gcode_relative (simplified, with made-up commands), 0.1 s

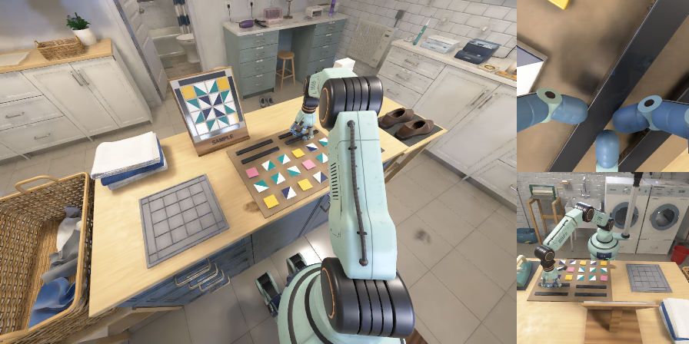R 522 -330 25, 0 0 -100, 100 0 0, 19, tips 0 -21 133, 11 10 130, -11 10 130. Base. Camera 41 174 601, 53 -29 -79, -48 -88 0

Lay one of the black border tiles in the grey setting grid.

G91 G1 X-5.7 Y16.7 Z13.8 A0.0 B0.0 C0.0 S4.1
